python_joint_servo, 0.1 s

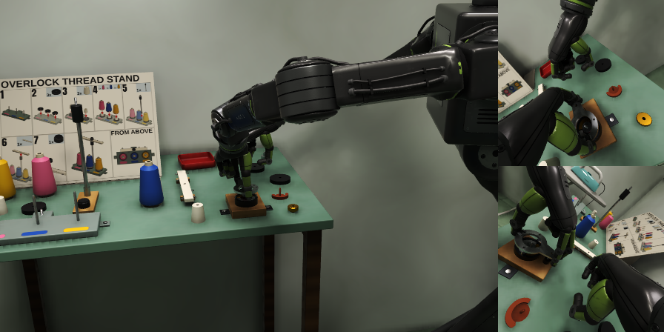R joints 47 41 -61 108 33 -64 42, 516 -127 861, 8 3 -100, 94 33 9, 17, tips 17 25 106, 17 70 108, 7 43 75, -10 40 66, -22 39 60. L joints 86 22 -109 77 113 -39 -24, 507 -2 854, -16 0 -99, -35 93 6, 75, tips 15 -5 125, 24 -100 126, 6 -92 126, -10 -43 56, -22 -42 51. Torso joints 426. Base. Camera 285 1137 1332, 17 -92 -34, -98 -18 -1
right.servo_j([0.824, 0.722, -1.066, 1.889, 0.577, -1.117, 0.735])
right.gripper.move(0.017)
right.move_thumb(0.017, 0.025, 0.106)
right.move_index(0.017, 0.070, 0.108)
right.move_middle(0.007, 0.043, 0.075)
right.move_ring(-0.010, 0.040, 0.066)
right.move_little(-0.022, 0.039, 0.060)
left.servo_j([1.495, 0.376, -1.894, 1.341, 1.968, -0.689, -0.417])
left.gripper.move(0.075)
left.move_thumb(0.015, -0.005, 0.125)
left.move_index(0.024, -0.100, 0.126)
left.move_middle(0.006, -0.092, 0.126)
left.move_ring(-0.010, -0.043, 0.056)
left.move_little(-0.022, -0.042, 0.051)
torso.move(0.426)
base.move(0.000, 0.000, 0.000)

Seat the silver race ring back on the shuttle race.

right.move_ring(-0.010, 0.041, 0.066)
right.move_little(-0.021, 0.039, 0.059)
left.servo_j([1.492, 0.375, -1.895, 1.340, 1.967, -0.687, -0.416])
left.gripper.move(0.060)
left.move_thumb(0.015, -0.019, 0.125)
left.move_index(0.021, -0.096, 0.127)
left.move_middle(0.007, -0.084, 0.125)
left.move_ring(-0.010, -0.043, 0.055)
